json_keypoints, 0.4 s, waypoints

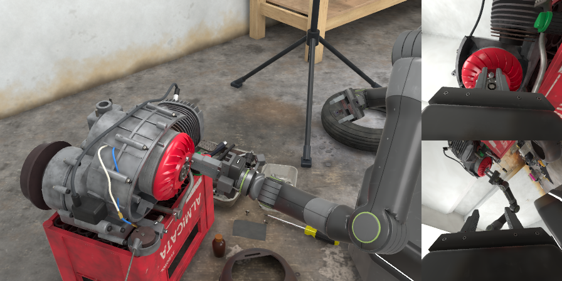R 456 -36 315, -21 95 23, -67 3 -74, 58. L 436 550 408, 85 48 19, 19 6 -98, 19. Camera -332 1043 1117, 67 -47 -58, -60 -80 -4
{"right": {"points": [482.1, -150.4, 287.5, 482.8, -37.5, 344.1, 430.0, -35.4, 286.3]}, "left": {"points": [334.0, 491.8, 384.5, 440.1, 551.0, 388.6, 432.7, 548.6, 427.1]}}

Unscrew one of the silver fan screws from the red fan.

{"right": {"points": [482.1, -150.3, 287.4, 482.8, -37.5, 344.0, 430.0, -35.3, 286.2]}, "left": {"points": [334.3, 492.8, 380.6, 435.7, 559.7, 386.5, 438.2, 541.3, 421.1]}}
